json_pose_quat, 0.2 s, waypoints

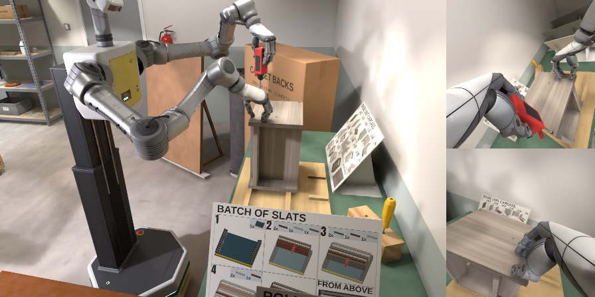R 683 -70 1076, 4 36 -93, 100 -2 3, 24, tips 15 31 134, 24 70 136, 7 71 135, -11 71 131. L 677 144 1233, 5 -1 -100, -83 55 -5, 35, tips 12 -11 136, 25 -62 136, 6 -63 138, -12 -52 131. Base. Camera 807 -1200 1509, -20 87 -45, 98 21 -3
{"right": {"position": [0.683, -0.070, 1.076], "rotation": [0.117, -0.702, -0.688, -0.139], "gripper": 0.024, "thumb": [0.015, 0.031, 0.134], "index": [0.024, 0.070, 0.136], "middle": [0.007, 0.071, 0.135], "ring": [-0.011, 0.071, 0.131]}, "left": {"position": [0.677, 0.144, 1.233], "rotation": [0.020, -0.473, 0.881, -0.016], "gripper": 0.035, "thumb": [0.012, -0.011, 0.136], "index": [0.025, -0.062, 0.136], "middle": [0.006, -0.063, 0.138], "ring": [-0.012, -0.052, 0.131]}, "base": [0.000, 0.000, 0.000]}

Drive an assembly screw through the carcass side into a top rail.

{"right": {"position": [0.683, -0.069, 1.061], "rotation": [0.133, -0.703, -0.685, -0.134], "thumb": [0.016, 0.030, 0.134], "middle": [0.007, 0.070, 0.135], "ring": [-0.014, 0.082, 0.136]}, "left": {"position": [0.679, 0.144, 1.225], "rotation": [0.018, -0.462, 0.886, -0.014], "gripper": 0.021, "thumb": [0.014, -0.058, 0.126], "index": [0.019, -0.030, 0.118], "middle": [0.005, -0.041, 0.126], "ring": [-0.012, -0.053, 0.132]}}
